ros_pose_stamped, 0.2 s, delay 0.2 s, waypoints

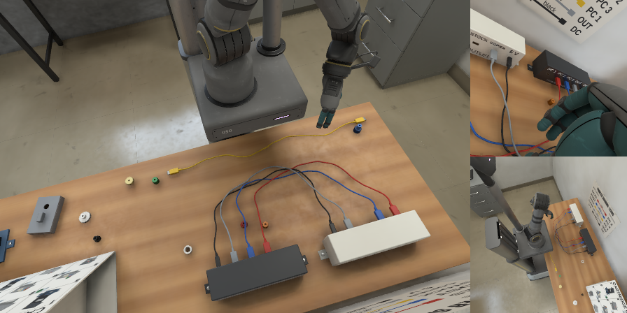R 226 215 200, 0 0 -100, 80 -60 0, 25, tips 13 21 104, 18 58 105, 4 58 105. Base. Camera 586 -76 769, -49 5 -87, 25 97 -8
pose: {position: {x: 0.2259, y: 0.2150, z: 0.1997}, orientation: {x: 0.896, y: 0.445, z: 0.001, w: 0.001}}
gripper: {position: 0.0245}
thumb: {thumb_x: 0.0128, thumb_y: 0.0208, thumb_z: 0.1041}
index: {index_x: 0.0179, index_y: 0.0580, index_z: 0.1054}
middle: {middle_x: 0.0035, middle_y: 0.0579, middle_z: 0.1050}
base: {forward: 0.0000, left: 0.0000, turn_left: 0.000}

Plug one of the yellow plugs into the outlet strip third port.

pose: {position: {x: 0.1733, y: 0.3078, z: 0.1584}, orientation: {x: 0.826, y: 0.564, z: 0.000, w: 0.000}}
gripper: {position: 0.0247}
thumb: {thumb_x: 0.0129, thumb_y: 0.0205, thumb_z: 0.1042}
middle: {middle_x: 0.0036, middle_y: 0.0578, middle_z: 0.1051}
base: {forward: 0.0000, left: -0.0001, turn_left: 0.000}
